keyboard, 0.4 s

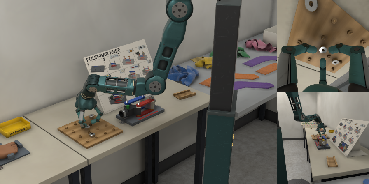R -245 1016 1817, 0 100 0, 69 0 -72, 36, tips 0 -26 137, 22 13 136, -23 13 136. Base. Camera 1052, 0 42 91, 100 1 0

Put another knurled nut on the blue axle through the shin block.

> d1 f20 s1
